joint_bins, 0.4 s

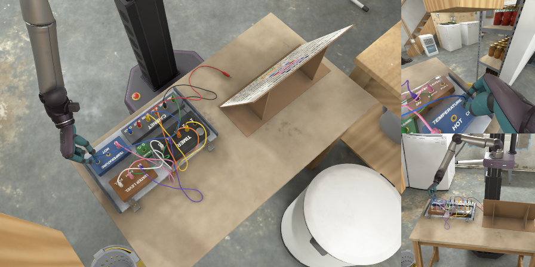R joints 80 81 11 72 92 32 -93, 385 -517 66, 53 31 -79, 51 -86 1, 0, tips 17 39 124, 17 56 125, 7 45 63, -10 43 56, -22 42 51. Torso joints 862. Base. Camera 930 -433 1149, -33 21 -92, 63 77 -5

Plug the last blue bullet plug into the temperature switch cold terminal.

127 130 126 126 130 129 127 0 128 128 128 128 128 128 128 128 128 128 128 128 128 128 128 128 128 128 128
